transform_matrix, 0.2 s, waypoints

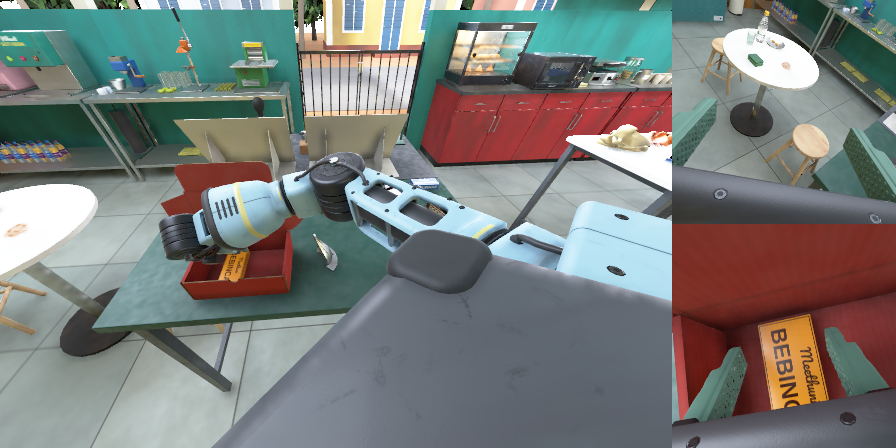R 637 -139 914, 44 -37 -82, -64 -77 -1, 69. L 453 448 1301, 94 3 -33, 8 -99 13, 110. Base. Head -45 43. Camera 137 -59 1387, 52 -52 -68, -70 -71 0
right matrix: 0.624 -0.643 0.443 0.637 -0.529 -0.766 -0.366 -0.139 0.575 -0.006 -0.818 0.914; gripper: 0.069
left matrix: 0.327 0.075 0.942 0.453 0.145 -0.989 0.029 0.448 0.934 0.127 -0.334 1.301; gripper: 0.110
base: 0.000 0.000 0.000
head: -0.781 0.742

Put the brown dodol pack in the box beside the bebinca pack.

right matrix: 0.631 -0.637 0.442 0.633 -0.526 -0.771 -0.361 -0.144 0.570 -0.005 -0.821 0.955
left matrix: 0.327 0.076 0.942 0.452 0.145 -0.989 0.029 0.448 0.934 0.127 -0.334 1.301
head: -0.778 0.743
